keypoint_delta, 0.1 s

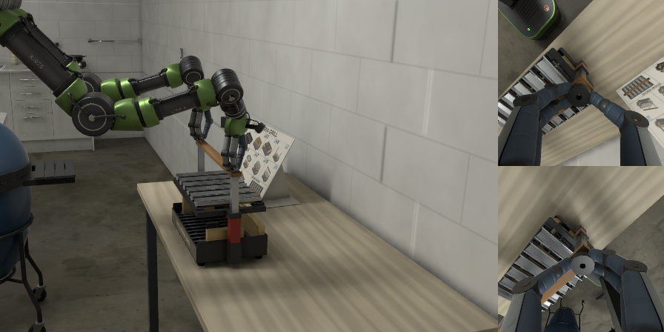R -29 417 1532, -1 100 -1, -38 -1 -92, 24, tips 0 -20 144, 12 19 145, -12 22 146. L -153 416 1906, -1 100 -2, 44 2 90, 23, tips 0 19 143, 12 -22 146, -12 -20 145. Base. Camera 728, 1 26 96, 100 -2 0

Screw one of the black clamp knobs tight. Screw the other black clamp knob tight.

R500499499509500478494501527t500514495i500489497m500485495 L499501498509499480498500529t500482493i500518494m500514495 B500500500
